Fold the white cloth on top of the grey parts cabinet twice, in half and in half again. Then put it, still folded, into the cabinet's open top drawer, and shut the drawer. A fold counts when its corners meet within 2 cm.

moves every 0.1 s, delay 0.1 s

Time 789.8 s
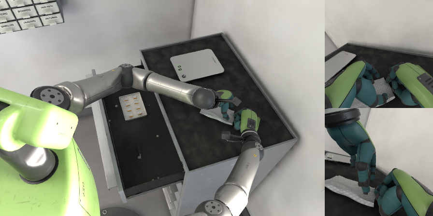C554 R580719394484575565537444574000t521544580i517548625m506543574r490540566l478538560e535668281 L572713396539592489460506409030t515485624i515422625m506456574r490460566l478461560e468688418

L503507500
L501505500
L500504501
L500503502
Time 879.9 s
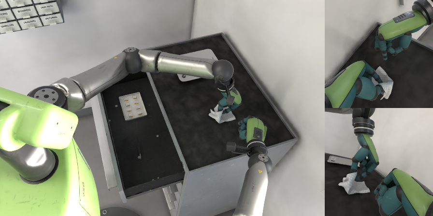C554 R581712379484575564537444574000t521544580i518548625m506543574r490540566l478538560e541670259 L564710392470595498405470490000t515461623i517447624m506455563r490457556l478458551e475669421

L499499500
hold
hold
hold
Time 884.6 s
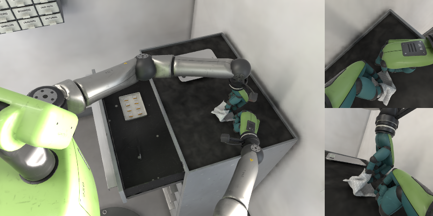C554 R579719391484575565537444574000t521544580i517546624m506543574r490540566l478538560e536676274 L571714396454588486417452472000t515461623i517447624m506455563r490457556l478458551e488666409

Ri500499500 L508509502499500505500
L506509502499500503500
Ri500501500 L505507501499500502500
L503504501
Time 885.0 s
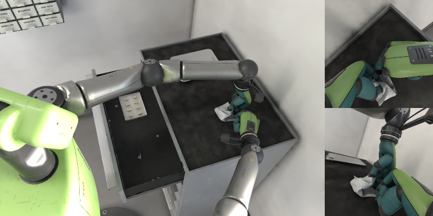C554 R579719391484575565537444574000t521544580i517546624m506543574r490540566l478538560e536676274 L574717397448584484421445474000t515461623i517447624m506455563r490457556l478458551e494665401

Ri500501500
L500500500501500500500
L500500500
hold
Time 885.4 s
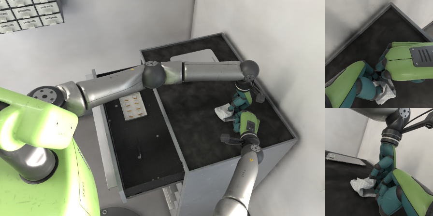C554 R579719391484575564537444574000t521544580i517548624m506543574r490540566l478538560e536676273 L574718397447583483421444474000t515461623i517447624m506455563r490457556l478458551e495665399

hold
R500495499 L501503500
R500489497i500499499 L500505500
R497484492i500499500
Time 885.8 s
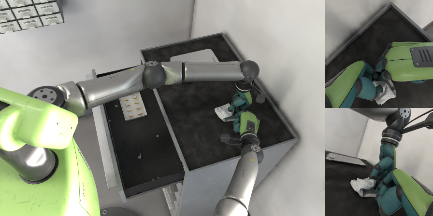C554 R579718391484575564537444574000t521544580i517548624m506543574r490540566l478538560e536675273 L575719397447583484421445473000t515461623i517447624m506455563r490457556l478458551e495665399

R491483487i500500501 L500501500
R485486489
R481491496
R481497504i500501500
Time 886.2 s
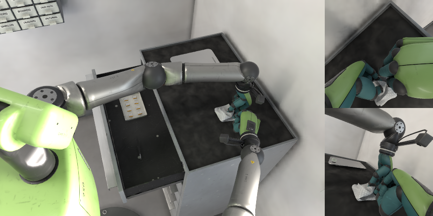C554 R576712387484575564537444574000t521544580i517547624m506543574r490540566l478538560e540670264 L575719397447583484421445473000t515461623i517447624m506455563r490457556l478458551e495666399

R485503506
R490507504
R496509501i499502501
R498511500
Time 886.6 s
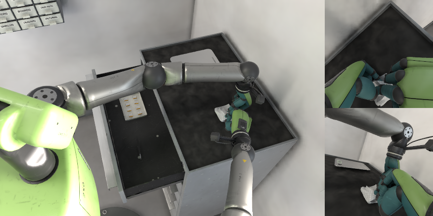C554 R569712388484575564537444574000t521544580i518545624m506543574r490540566l478538560e540670263 L575719397447583484421445473000t515461623i517447624m506455563r490457556l478458551e495666399

R498511500
R498510499
R498508499
R498506499
